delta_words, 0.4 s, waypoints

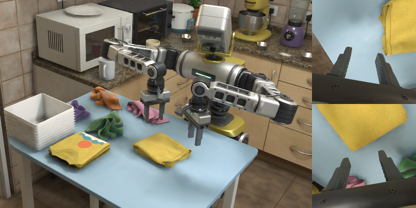R 39 797 1428, 1 100 0, -90 1 -43, 54. L 186 766 1234, 0 100 0, -38 0 93, 46. Base. Camera 906, 3 46 89, 100 -6 0

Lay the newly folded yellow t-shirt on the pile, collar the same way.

R left 12 down 5 near 16 cw 26 L right 53 up 2 near 9 cw 7 B500500500
